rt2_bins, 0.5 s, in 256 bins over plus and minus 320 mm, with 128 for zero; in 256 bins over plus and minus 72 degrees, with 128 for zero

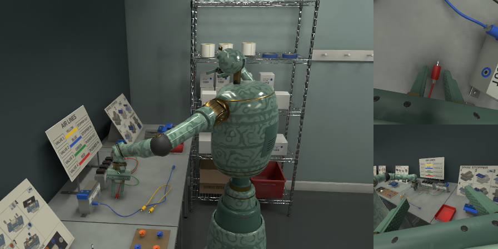R 382 -312 457, 37 91 -16, 93 -37 1, 110. L 366 589 17, -13 32 -94, 75 65 12, 30. Base. Camera -651 1444 834, 55 -77 -34, -81 -58 0

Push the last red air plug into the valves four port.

0 128 128 128 128 128 128 0 128 128 130 128 128 128 254 128 128 128
